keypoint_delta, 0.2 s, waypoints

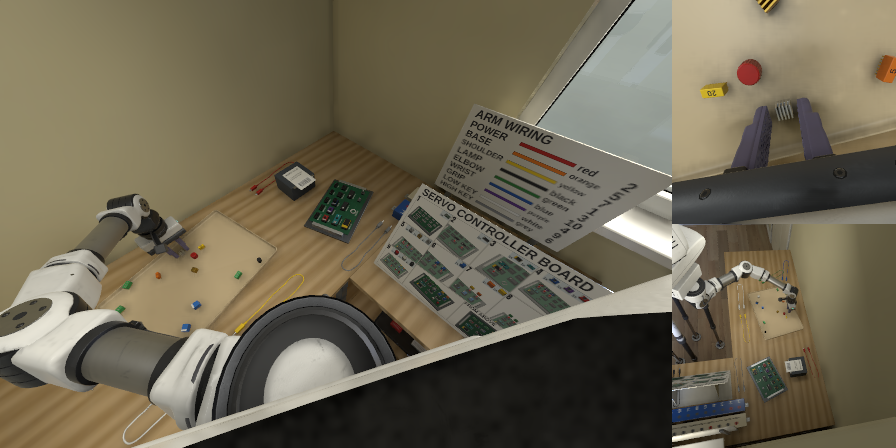R -522 664 357, 0 100 0, -63 0 -78, 26. Base. Head -15 55. Camera 691, 0 82 57, 100 0 0

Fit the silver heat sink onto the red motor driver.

R500506500500500500500500500 B500500500 E501497
